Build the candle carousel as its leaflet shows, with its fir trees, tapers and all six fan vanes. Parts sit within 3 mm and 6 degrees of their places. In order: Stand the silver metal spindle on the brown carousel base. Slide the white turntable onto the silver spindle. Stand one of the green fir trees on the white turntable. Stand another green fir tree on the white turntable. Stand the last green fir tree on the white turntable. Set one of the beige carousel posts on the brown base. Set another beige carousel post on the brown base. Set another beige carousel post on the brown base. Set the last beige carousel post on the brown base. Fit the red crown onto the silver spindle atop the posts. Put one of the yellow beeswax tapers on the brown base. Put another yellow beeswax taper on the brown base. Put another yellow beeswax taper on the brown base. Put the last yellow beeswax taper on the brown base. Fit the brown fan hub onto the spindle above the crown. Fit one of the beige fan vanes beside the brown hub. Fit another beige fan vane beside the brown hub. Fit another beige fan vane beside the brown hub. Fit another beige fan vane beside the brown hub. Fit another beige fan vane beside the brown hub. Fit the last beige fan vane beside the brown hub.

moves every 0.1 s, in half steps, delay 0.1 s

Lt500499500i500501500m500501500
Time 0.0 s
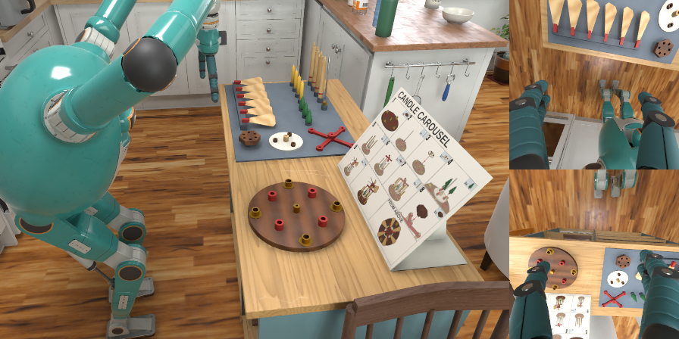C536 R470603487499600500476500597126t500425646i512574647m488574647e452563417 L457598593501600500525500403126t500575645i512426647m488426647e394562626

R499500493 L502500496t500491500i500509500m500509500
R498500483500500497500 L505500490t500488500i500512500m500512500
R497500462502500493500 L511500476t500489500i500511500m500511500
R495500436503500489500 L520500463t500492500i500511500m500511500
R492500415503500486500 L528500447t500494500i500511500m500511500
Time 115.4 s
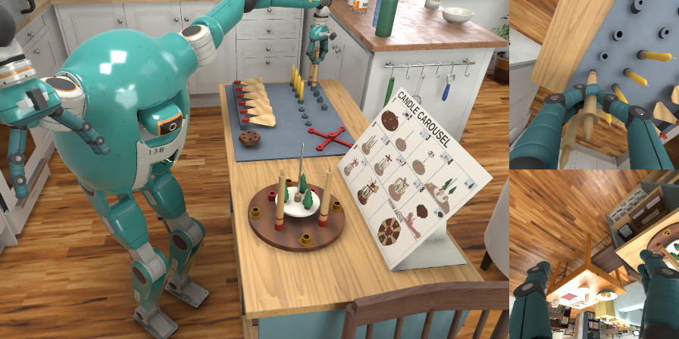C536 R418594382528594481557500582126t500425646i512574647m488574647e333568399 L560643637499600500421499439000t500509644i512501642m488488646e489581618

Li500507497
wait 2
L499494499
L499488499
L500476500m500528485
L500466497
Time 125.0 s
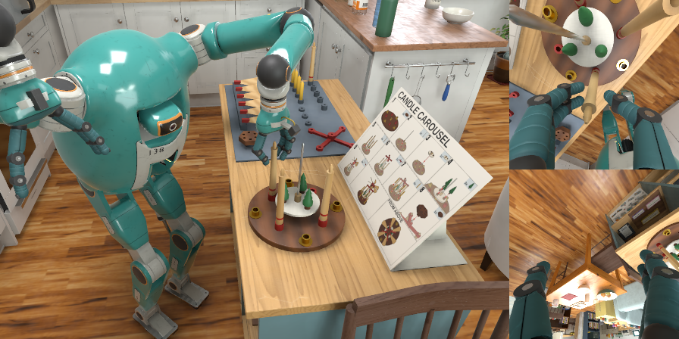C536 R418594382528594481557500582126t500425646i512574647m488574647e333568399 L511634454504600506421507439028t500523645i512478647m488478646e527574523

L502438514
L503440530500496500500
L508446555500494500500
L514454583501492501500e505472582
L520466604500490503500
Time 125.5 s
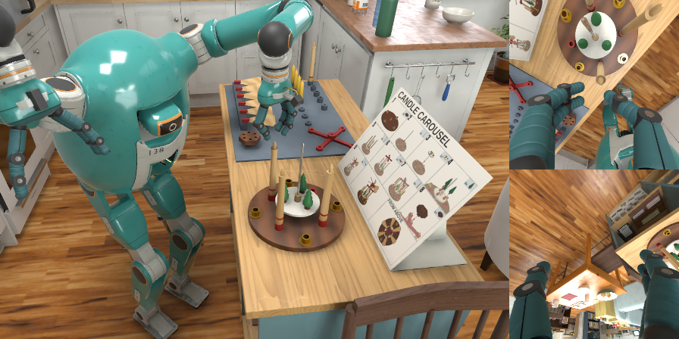C536 R418594382528594481557500582126t500425646i512574647m488574647e333568399 L513617466504600506423506436027t500523645i512478647m488478646e527567535

L524478617499490501500
L526488623500490500500
L529492623501492501500
L531496624500492503500
L531498624499492501500e463510625
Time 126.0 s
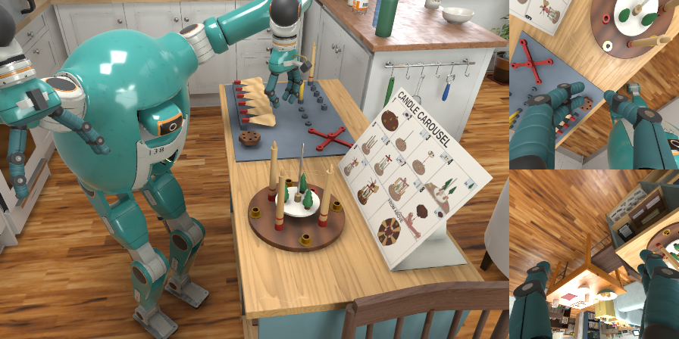C536 R418594382528594481557500582126t500425646i512574647m488574647e333568399 L519614496502600505428505430027t500523645i512478647m488478646e525568570

L532500623500490500500
L531500621501490501500
L532500623501492501500
L532500623500492500500
L532500623500492500500
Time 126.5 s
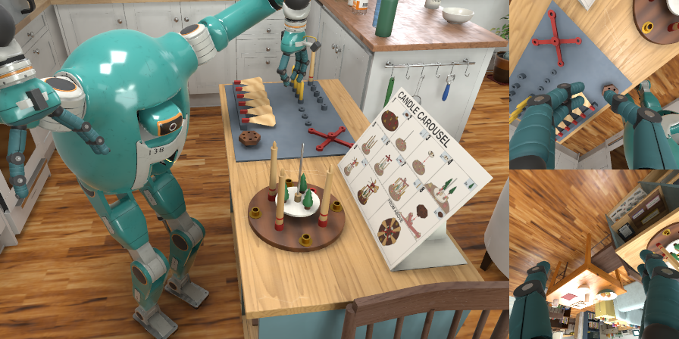C536 R418594382528594481557500582126t500425646i512574647m488574647e333568399 L528614529501600504435503424027t500523645i512478647m488478646e509573600

L532500623500492500500
L533500622500490500500
L532500623500490500500e433522551
L532502623500492500500
L531502621500492500500e439504532
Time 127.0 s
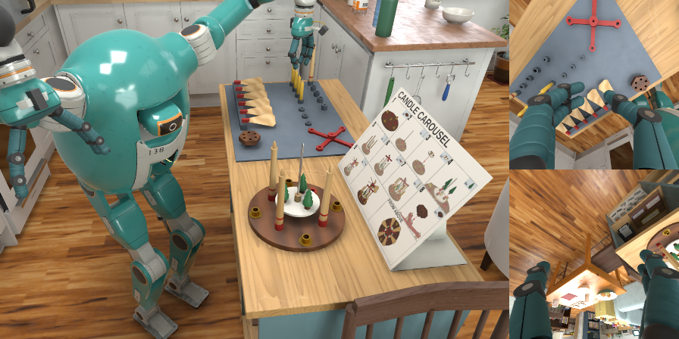C536 R418594382528594481557500582126t500425646i512574647m488574647e333568399 L536614563500600502441502419027t500523645i512478647m488478646e489579617

L532502623500490500500e441484522
L532500623500490500500
L532500623500492500500
L533502622501492499500
L533504622501492499500e489486500
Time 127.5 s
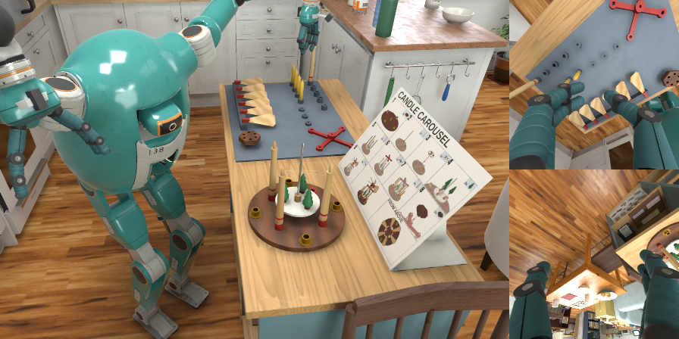C536 R418594382528594481557500582126t500425646i512574647m488574647e333568399 L546614600499600501449501414027t500523645i512478647m488478646e478576621

L533504622500492500500e500488494
L532506623500490500500e517496492
L533510622500490500500e530504488
L534514619500490497500
L532522612501490499500
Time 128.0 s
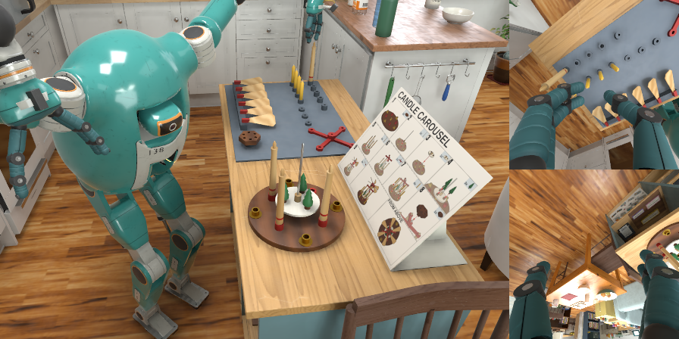C536 R418594382528594481557500582126t500425646i512574647m488574647e333568399 L553616630499600500456499410027t500523645i512478647m488478646e484575618

L528528592500492500500
L523530569500494500500
L515524540501496499500
L509516519
L505508506
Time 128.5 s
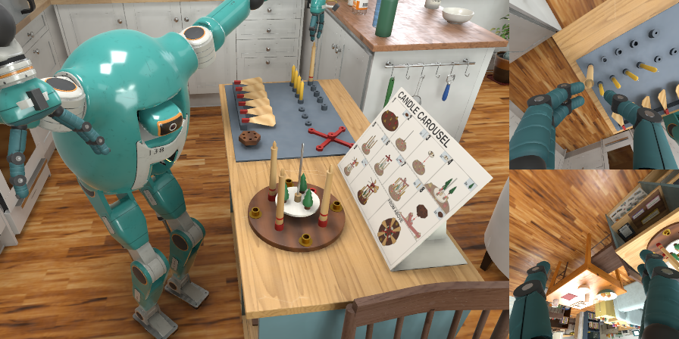C536 R418594382528594481557500582126t500425646i512574647m488574647e333568399 L558623650499600499462498408027t500523645i512478647m488478646e496577612

hold
hold
hold
hold
L499508499
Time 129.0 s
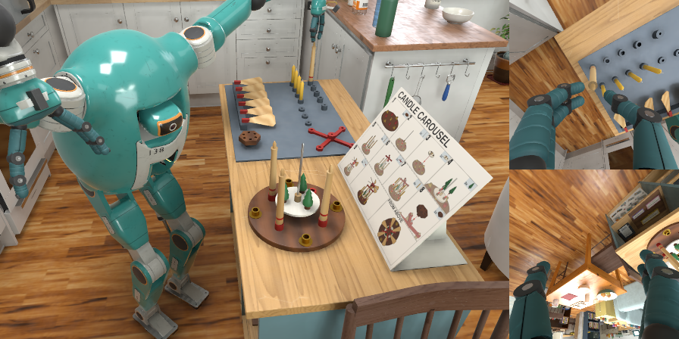C536 R418594382528594481557500582126t500425646i512574647m488574647e333568399 L559623650499600499462499408027t500523645i512478647m488478646e496577612

L499518499
L500530500501500499500
L500542500
L499552499
L500556500
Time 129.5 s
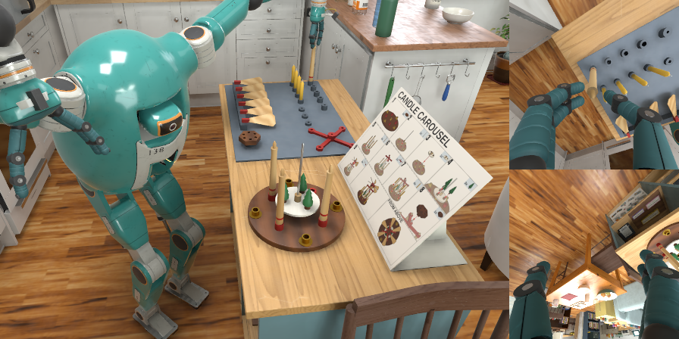C536 R418594382528594481557500582126t500425646i512574647m488574647e333568399 L558633650500600500462500408027t500523645i512478647m488478646e493578614

L500552500
L501544499e497512506
L500530500
L500518500
L500510500
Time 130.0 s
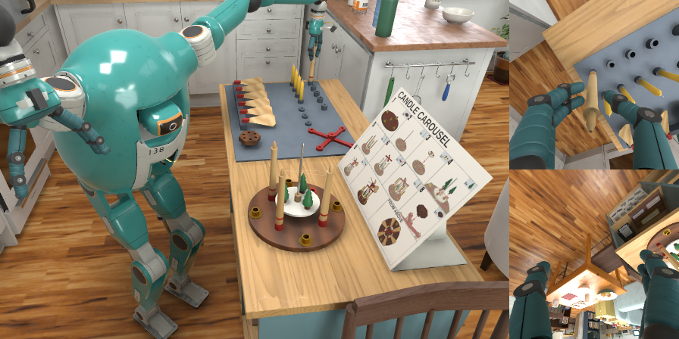C536 R418594382528594481557500582126t500425646i512574647m488574647e333568399 L558643650500600500462500408027t500523645i512478647m488478646e493580615

hold
hold
Lt500496500i500504500m500503500
Lt500495500i500505500m500504500
Lt500495500i500505500
Lt500495500i500505500m500504500
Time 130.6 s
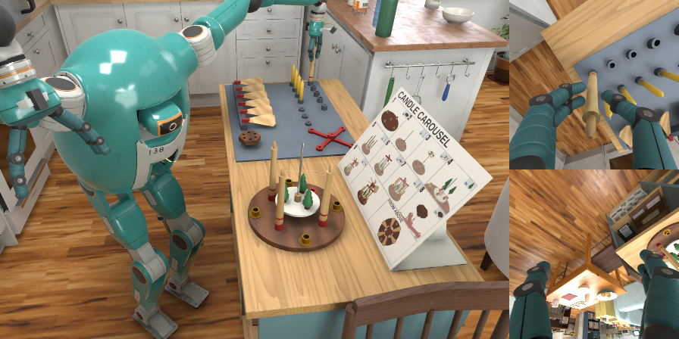C536 R418594382528594481557500582126t500425646i512574647m488574647e333568399 L559643650500600500462500408019t500518645i512482647m488481646e493580615

Lt500495500i500505500m500504501
Lt500495500i500505500m500504500
Lt500495500i500505500m500505500
Lt500495500i500505500m500505500
Lt500500499i500506500m500502500
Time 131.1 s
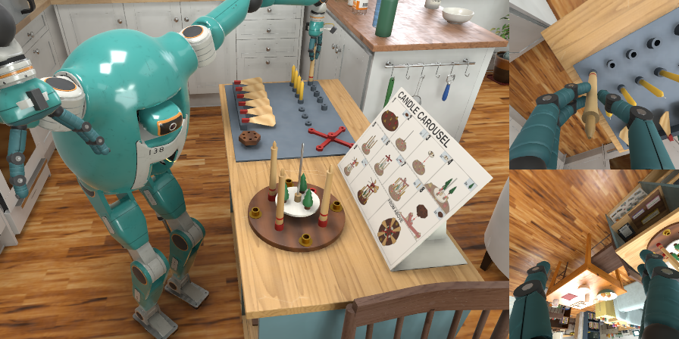C536 R418594382528594481557500582126t500425646i512574647m488574647e333568399 L559643650500600500462500408008t500512646i512489647m488486647e493580615

Lt500489495i500508497m500508497
Lt500478488i500516492m500516492
Lt500476487i500516491m500518491
Lt500480489i500513493m500517492
Lt500480489i500509496m500521491
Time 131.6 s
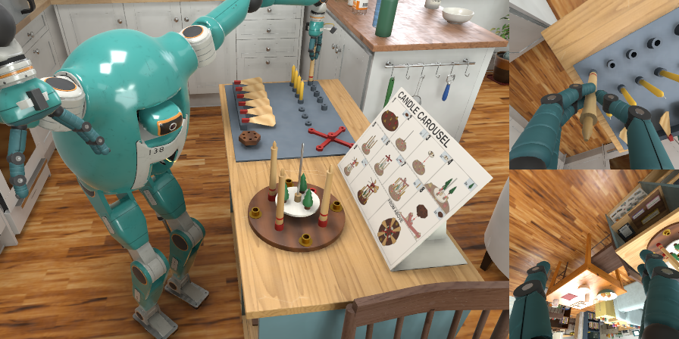C536 R418594382528594481557500582126t500425646i512574647m488574647e333568399 L559643650500600500462500408000t500508644i512497643m488486646e493580615

Lt500480489i500505498m500522490
Lm500523490
Lt500479488i500506497m500523489
L500498500i500507497m500524489
L500494500t500478487m500525488
L500488500
L500476500t500477486i500508496m500526487
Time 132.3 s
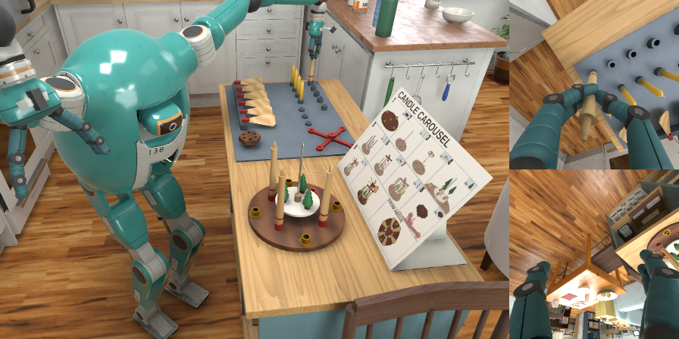C536 R418594382528594481557500582126t500425646i512574647m488574647e333568399 L559642650500600500462500408000t500508644i512498644m488486646e493580615

L499464499
L499456490500502500500t500476485
L498452474500504500500m500527486
L499454449500510500500m500528486
L496458425500514500500i500506498m500528485
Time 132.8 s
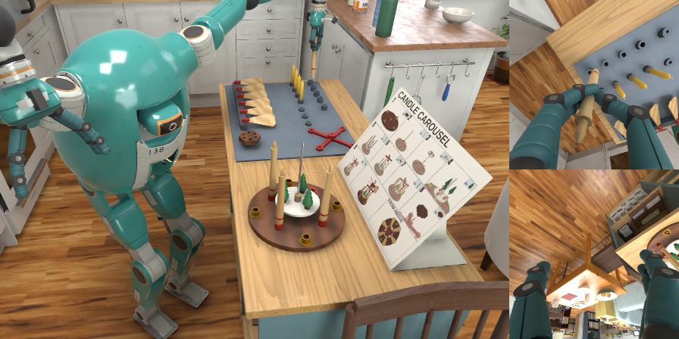C536 R418594382527594481557500582126t500425646i512574647m488574647e333568399 L559630642500600500457500410000t500507643i512499643m488486647e489577616

L497468399501518501500t500477486
L496476384501520501500t500476485i500507497m500530484e473496509
L495484374500522500500e484502506
L494488372500520500500e494502503
L491492372500520500500
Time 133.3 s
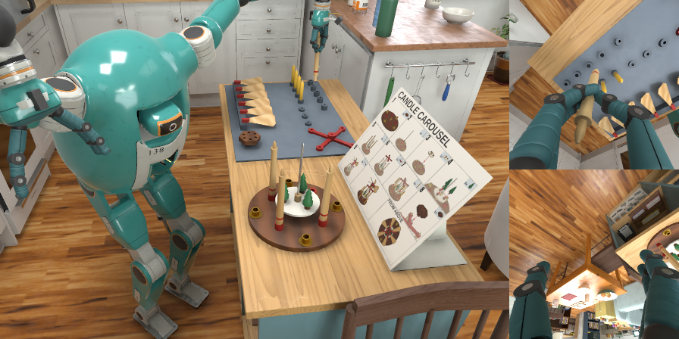C536 R418594382527594481557500582126t500425646i512574647m488574647e333568399 L557624613501600503442502418000t500507643i512499643m488486647e483576619

L489494374500518500500
L489498374499518501500
L488498372499518501500i500505498m500531483
L487498374500518500500
L485498375500518500500t500480489i500501500m500527486
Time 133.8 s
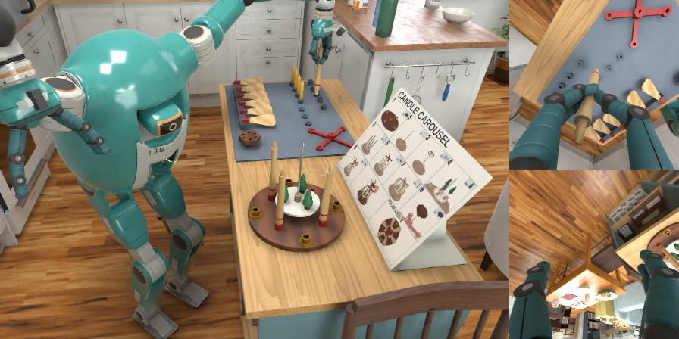C536 R418594382527594481557500582126t500425646i512574647m488574647e333568399 L554623579502600504429504430000t500507643i512499643m488486647e490575615

L484498373500518500500t500483491i500498501m500525487
L484498373500518500500
L485498375500520500500t500483491i500498501
L485498375500518500500
L484500373500518500500
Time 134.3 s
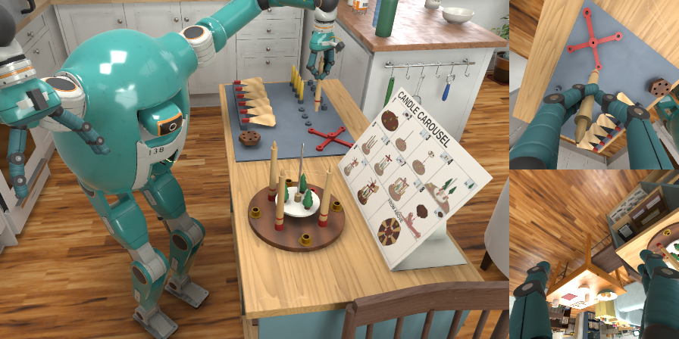C536 R418594382527594481557500582126t500425646i512574647m488574647e333568399 L550623545503600504418505443000t500507644i512498644m488486647e507576603

L484500373500518500500e567500425
L484500376500518500500
L485498375499518499500
L485502375499518499500
L482500375499518499500e545500393
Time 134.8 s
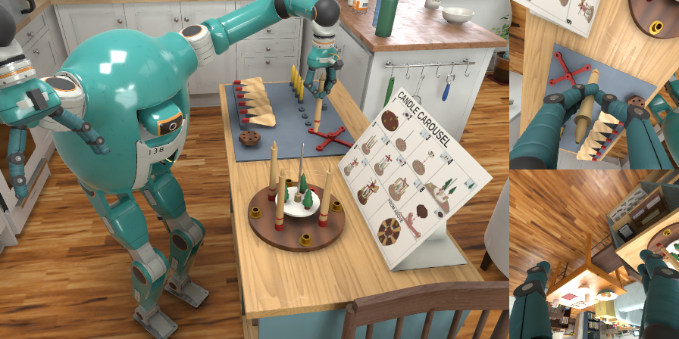C536 R418594382527594481557500582126t500425646i512574647m488574647e333568399 L546623510504600504409505458000t500507644i512498644m488486647e524576579

L482502375501520499500i500497502m500526486e535496391
L482504375501520499500
L485508375499520499500
L485514378499520499500t500481489i500500501m500529484
L486518388500520497500t500478487i500502499m500531482
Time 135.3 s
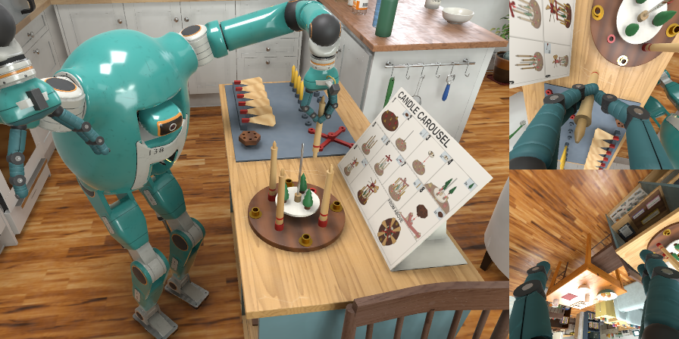C536 R418594382527594481557500582126t500425646i512574647m488574647e333568399 L541625473506600504403507477000t500507644i512498644m488486647e531577547

L485526402500518497500t500476485i500504498m500533480
L490530427499514499500
L493532454499510499500i500503499
L497528479t500478487i500501500m500531482
L499522493t500484491i500496502m500527485
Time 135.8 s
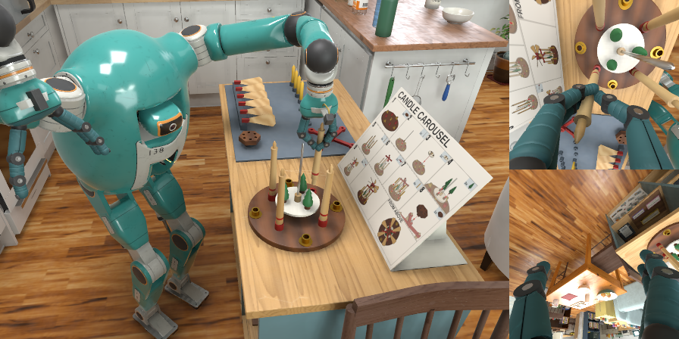C536 R418594382527594481557500582126t500425646i512574647m488574647e333568399 L539632459507600504401508487000t500507643i512499644m488486646e530581530

L500512500t500484492
L500506500
hold
hold
hold
hold
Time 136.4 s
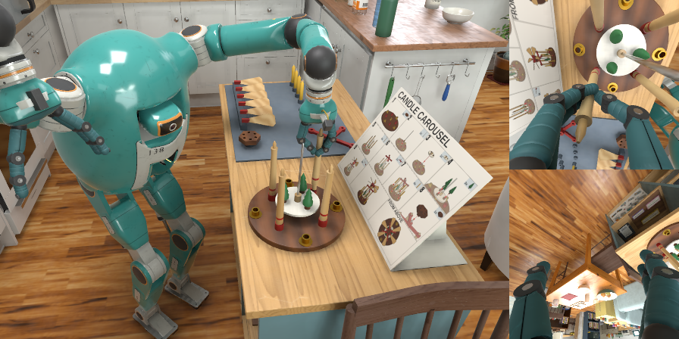C536 R418594382528594481557500582126t500425646i512574647m488574647e333568399 L539634459508600504401508487000t500507644i512498644m488486646e531582530

Li500495502m500528484
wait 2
L499500501
L499502501
L497504503501502501500
L497508503
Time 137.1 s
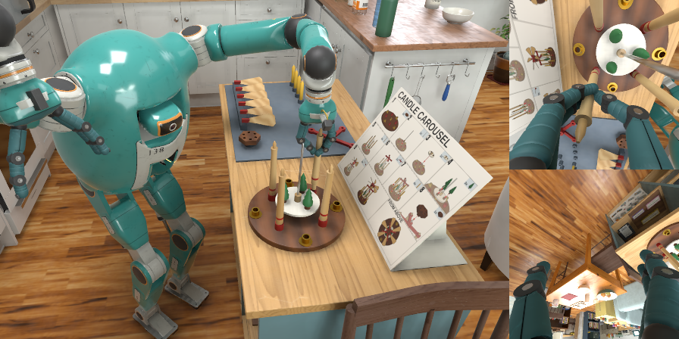C536 R418594382528594481557500582126t500425646i512574647m488574647e333568399 L539634459507600504401508487000t500507644i512498644m488485646e531582531

L497510503e500498500
L499510501e500498500
L500508500
L500510500
L500512500501500499500
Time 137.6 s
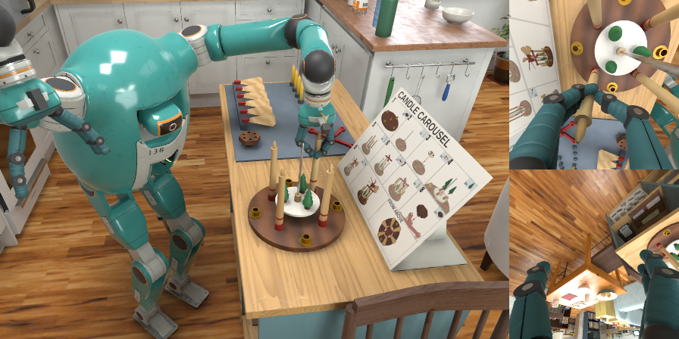C536 R418594382528594481557500582126t500425646i512574647m488574647e333568399 L538636459507600504401508487000t500507644i512498644m488485646e531583531

L500500500500500500500t500480488i500498502m500531482
Lt500479487i500500501m500532481
L501500501
Lt500479488i500499501
hold
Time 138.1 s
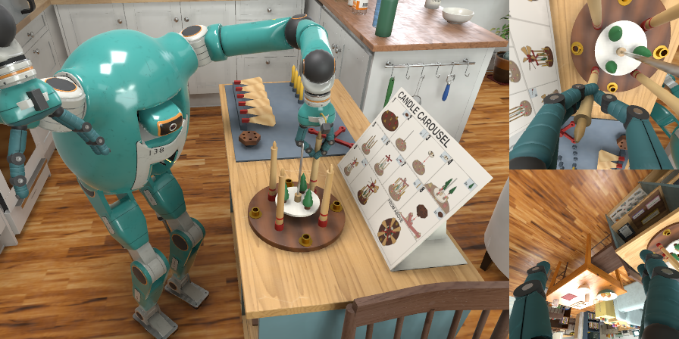C536 R418594382528594481557500582126t500425646i512574647m488574647e333568399 L538636459507600504401508487000t500506644i512498644m488485646e531583531

hold
L500498500
L501496501t500482489i500497502m500531481
L500492500501500499500t500485492i500496502m500528484
L500490500
L500492500
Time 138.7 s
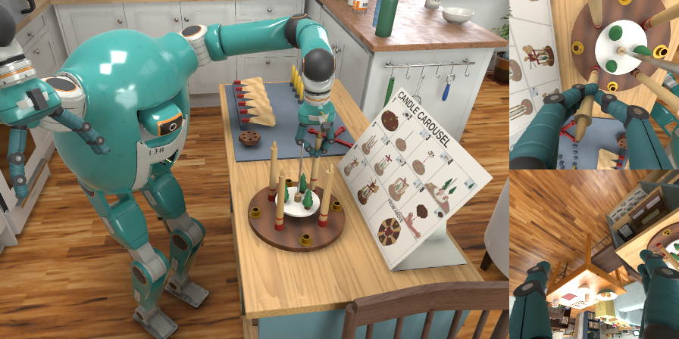C536 R418594382528594481557500582126t500425646i512574647m488574647e333568399 L538635459508600505401508488000t500507644i512498644m488485646e531582531

L500494500
hold
hold
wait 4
L500502497
L500504497
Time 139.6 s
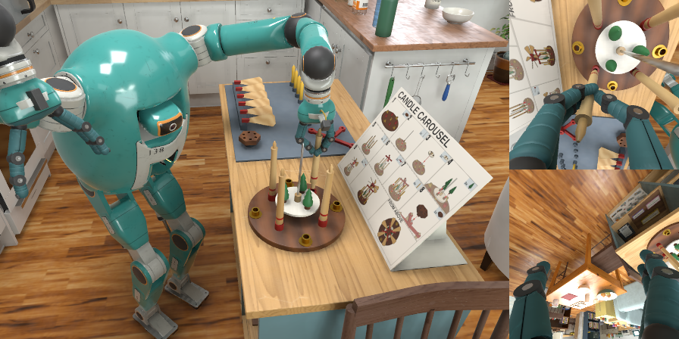C536 R418594382528594481557500582126t500425646i512574647m488574647e333568399 L538634459508600505401508488000t500507644i512498644m488485646e531582531

L499506496
L500508497
L500510497
L500510500
L500510500
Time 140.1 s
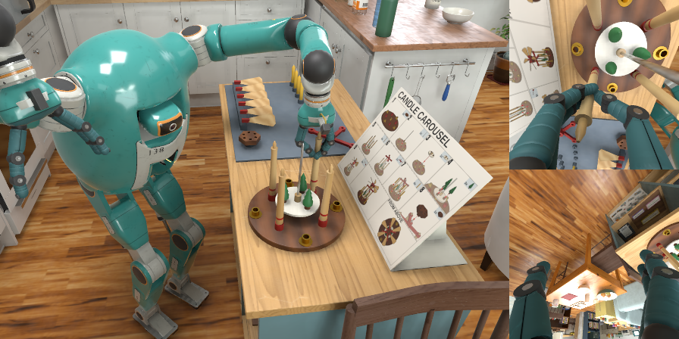C536 R418594382528594481557500582126t500425646i512574647m488574647e333568399 L538636458508600505401508488000t500507644i512498644m488485646e531583530

L500514500t500483491m500529484
L500500500t500480488i500499501m500532482
Lt500479488m500532481
hold
hold
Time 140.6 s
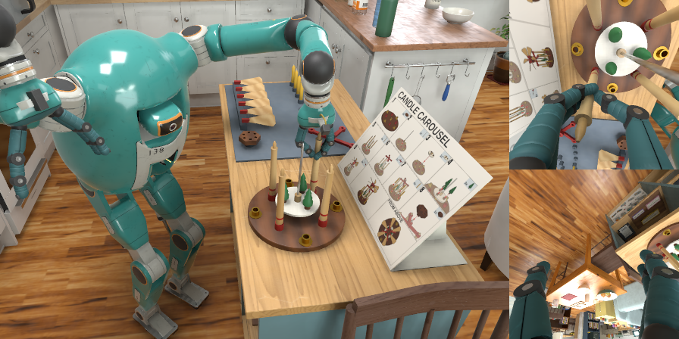C536 R418594382527594481557500582126t500425646i512574647m488574647e333568399 L538636458508600505401508488000t500506644i512498645m488485646e531583530

hold
hold
L500498500
L500494500
L500492500
L500490500
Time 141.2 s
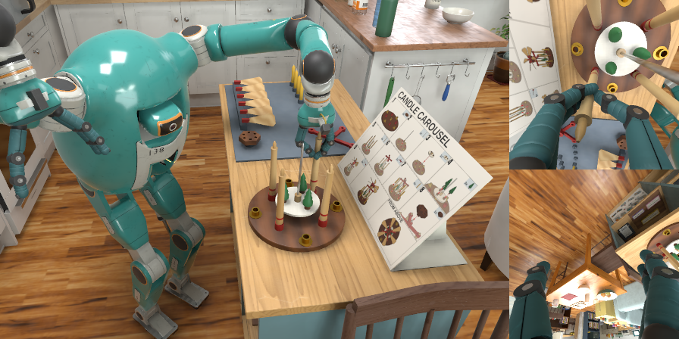C536 R418594382528594481557500582126t500425646i512574647m488574647e333568399 L538635458508600505401508488000t500506644i512498645m488485646e531582530

L500492500
L500494500
hold
hold
hold
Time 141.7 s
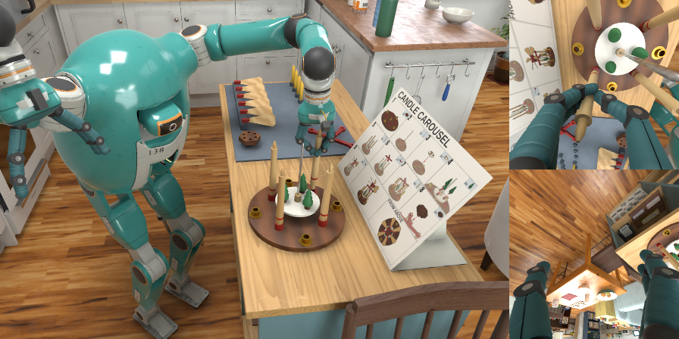C536 R418594382528594481557500582126t500425646i512574647m488574647e333568399 L538634459508600505401508488000t500506644i512498645m488485646e530582530

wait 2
Lt500480488i500498501m500533480
L500502500
L500506500
L501508501
L500510503
L499510501
L500510500
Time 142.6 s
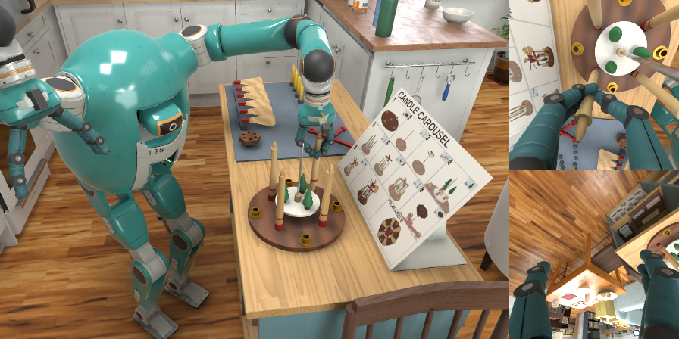C536 R418594382528594481557500582126t500425646i512574647m488574647e333568399 L538636459508600505401508488000t500507644i512498644m488486646e531583530

L500510500
L500510500
L500510500
L500510500501498501500
L500510500
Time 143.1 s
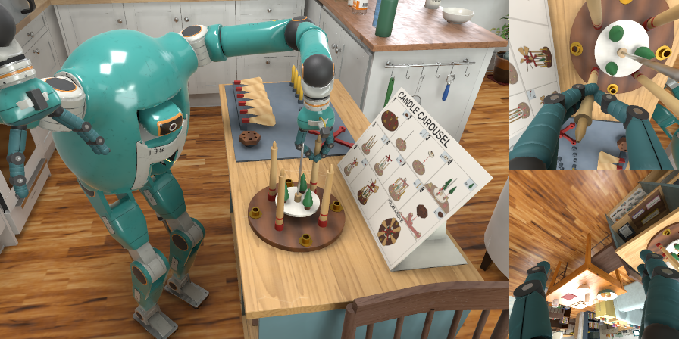C536 R418594382528594481557500582126t500425646i512574647m488574647e333568399 L538639459507600505401508487000t500507644i512498644m488486646e531584530

L499510499
L499510499
L501508499
L501506499
L500504500
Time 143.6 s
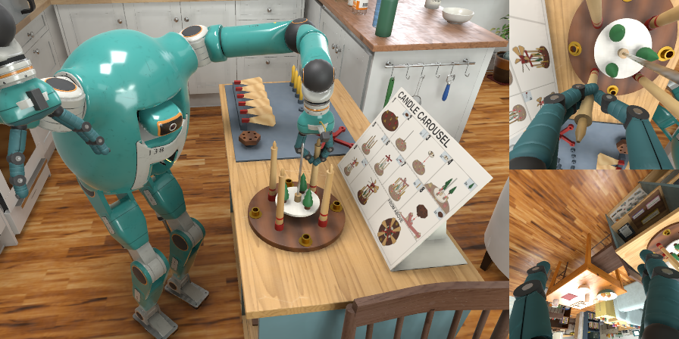C536 R418594382528594481557500582126t500425646i512574647m488574647e333568399 L538641458507600505401508487000t500506644i512498644m488486646e531585530

hold
Lt500479487m500534478
Lt500477486i500499501m500535477
Lm500535478
Lt500488494i500500501m500519491
Lt500501500i500499500m500500501
Lt500502500i500498500m500499500
Lt500503500i500496500m500498500
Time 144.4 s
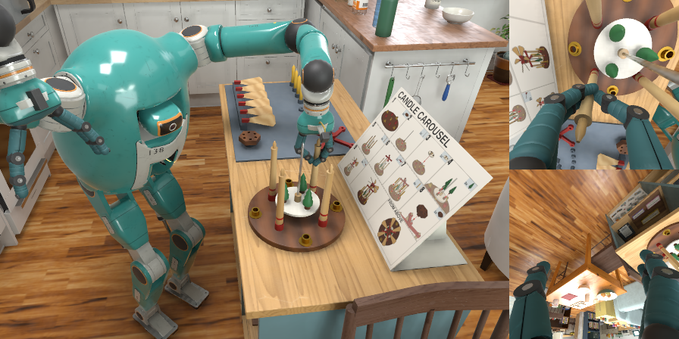C536 R418594382528594481557500582126t500425646i512574647m488574647e333568399 L538641459507600505401508487000t500508644i512498644m488484647e531585530

Lt500503500i500495501m500498499
Lt500509501i500485502m500494500
Lt500512501i500478502m500490499
Lt500510501i500477502m500491499
Li500482502
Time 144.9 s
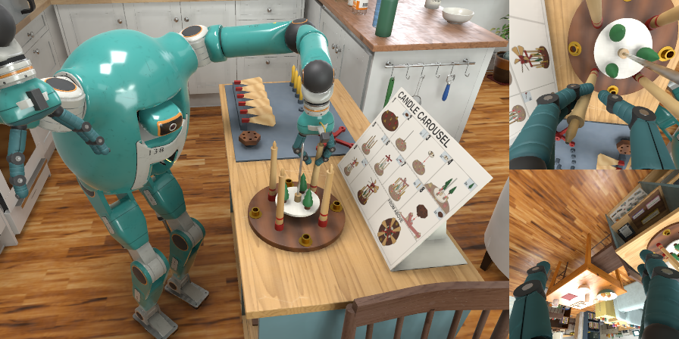C536 R418594382528594481557500582126t500425646i512574647m488574647e333568399 L538641459507600505401508487023t500519645i512483645m488474646e531585530

Li500497501m500501500
Li500504501m500506501
Lt500501500m500507501
hold
hold
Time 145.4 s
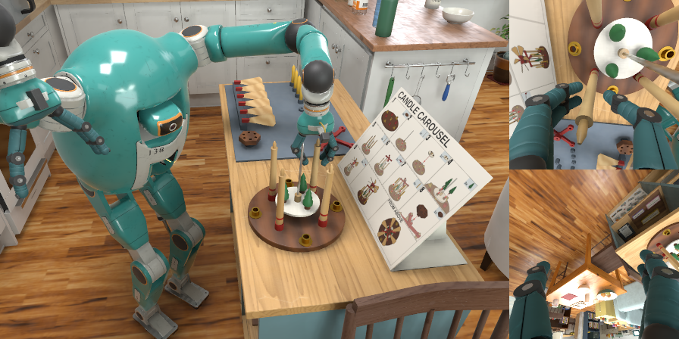C536 R418594382528594481557500582126t500425646i512574647m488574647e333568399 L538641459507600505401508487029t500523645i512477647m488476647e531585530

hold
L500494500
L500486500
L500472500
L500458500
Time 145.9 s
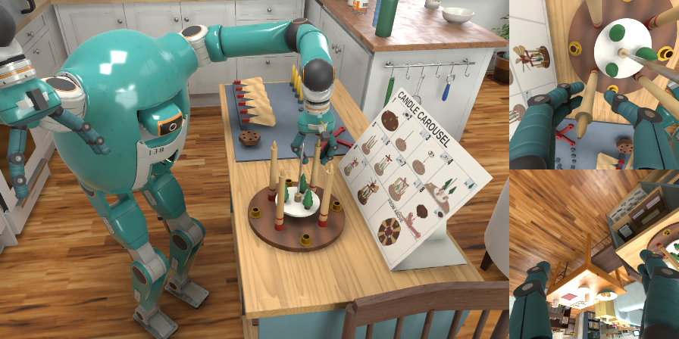C536 R418594382528594481557500582126t500425646i512574647m488574647e333568399 L538639459507600505401508487028t500523645i512478647m488478647e531584530

L500446500
L501442501
L505446514
L511458533t500504500i500496500m500496500
L520478560499500501500t500505500i500495500m500495500
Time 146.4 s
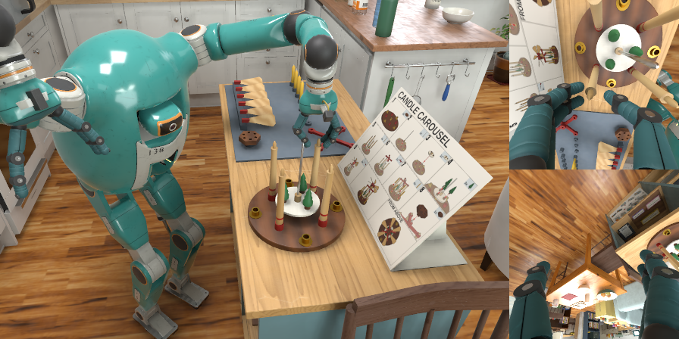C536 R418594382528594481557500582126t500425646i512574647m488574647e333568399 L539624462507600505401508487030t500524645i512477647m488477647e530578532

L526500585497500503500
L533522603498500504500
L537534610498500504500e500508612
L538542612498500504500
L538546612498500504500
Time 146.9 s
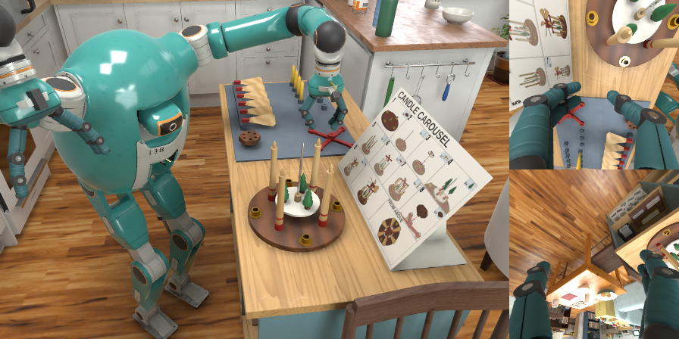C536 R418594382528594481557500582126t500425646i512574647m488574647e333568399 L548630489504600503401505487038t500528645i512473647m488473647e531580560

L540552611
L540552611499500501500
L538556609498500504500
L536558606498500504500
L536564600497500503500
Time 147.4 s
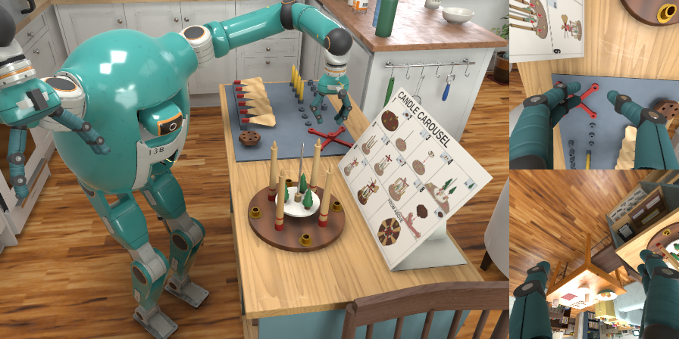C536 R418594382528594481557500582126t500425646i512574647m488574647e333568399 L558643516501600501401502487038t500528645i512473647m488473647e524584584

L533568595
L527564576499500501500
L519556556
L513540534
L506524516500500500500
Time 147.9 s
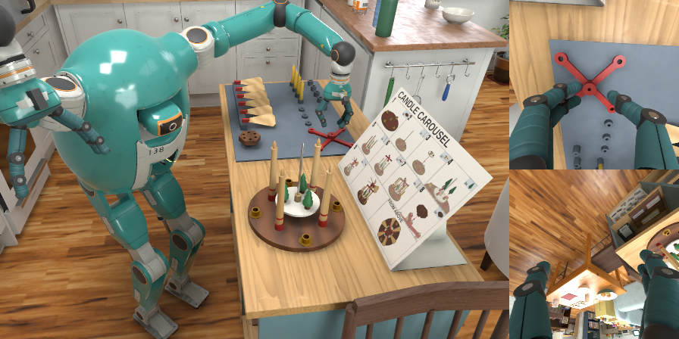C536 R418594382528594481557500582126t500425646i512574647m488574647e333568399 L565660537500600500401500487038t500528645i512473647m488473647e519586593

L501510504
hold
hold
hold
hold
L500504500
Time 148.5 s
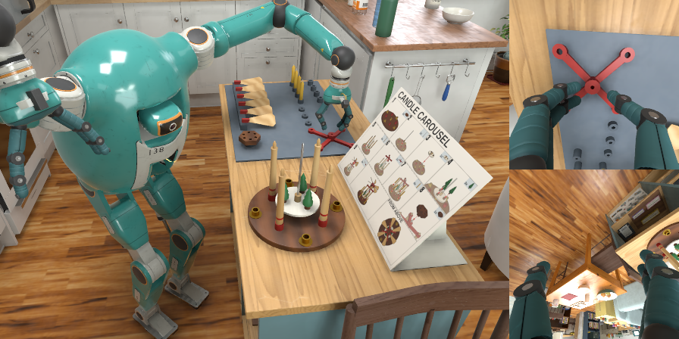C536 R418594382528594481557500582126t500425646i512574647m488574647e333568399 L565662538500600500401500487038t500528645i512473647m488473647e519586594

L501510499
L500518500
L501522501
L501524501e503502494
L501524501e505500493
